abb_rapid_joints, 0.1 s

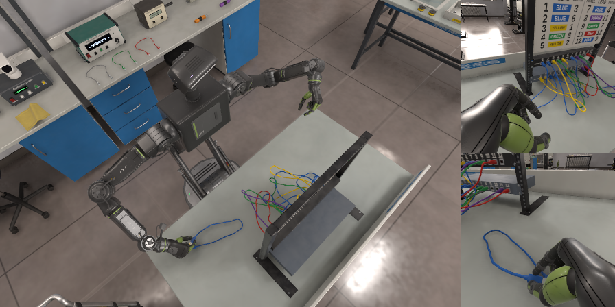R joints -15 81 -18 91 -32 37 138, 373 -384 47, -10 62 -78, 99 16 1, 2, tips 16 35 124, 16 59 125, 7 45 63, -10 43 55, -22 42 50. L joints -7 57 48 103 105 -98 10, 330 419 286, -11 -63 -77, -99 17 0, 15, tips 15 -26 124, 15 -67 125, 6 -44 74, -10 -40 66, -21 -39 59. Torso joints 446. Base. Camera 736 -361 1322, -40 30 -87, 67 74 -6
T_ROB_R: MoveAbsJ [-14.8,81.2,-17.8,90.8,-32.3,36.9,138.1], vmax, fine, tool0;
T_ROB_R: g_MoveTo 1.5;
T_ROB_R: Set_thumb [16.0,35.3,123.9];
T_ROB_R: Set_index [16.4,58.7,125.1];
T_ROB_R: Set_middle [6.8,45.0,62.7];
T_ROB_R: Set_ring [-10.0,43.1,55.5];
T_ROB_R: Set_little [-22.0,42.0,50.5];
T_ROB_L: MoveAbsJ [-7.3,57.1,48.3,103.4,104.8,-98.4,10.0], vmax, fine, tool0;
T_ROB_L: g_MoveTo 14.6;
T_ROB_L: Set_thumb [15.0,-25.7,124.3];
T_ROB_L: Set_index [15.0,-67.0,125.0];
T_ROB_L: Set_middle [6.2,-43.8,74.3];
T_ROB_L: Set_ring [-9.8,-40.3,66.0];
T_ROB_L: Set_little [-21.1,-39.4,59.4];
Set_torso [446.5];
Set_base [0.0,0.0,0.0];

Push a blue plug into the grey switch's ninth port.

T_ROB_R: MoveAbsJ [-0.3,75.0,-23.2,82.5,-43.1,51.8,139.8], vmax, fine, tool0;
T_ROB_R: g_MoveTo 0.0;
T_ROB_R: Set_thumb [18.1,52.4,117.8];
T_ROB_R: Set_index [18.5,43.2,118.9];
T_ROB_R: Set_middle [6.8,45.0,62.6];
T_ROB_R: Set_ring [-10.1,43.3,55.4];
T_ROB_R: Set_little [-21.6,42.1,50.4];
T_ROB_L: g_MoveTo 14.5;
T_ROB_L: Set_thumb [14.9,-26.0,124.2];
T_ROB_L: Set_index [14.7,-67.1,124.9];
T_ROB_L: Set_middle [6.2,-43.9,74.3];
T_ROB_L: Set_little [-21.7,-39.5,58.9];
Set_base [-0.1,-0.2,0.0];
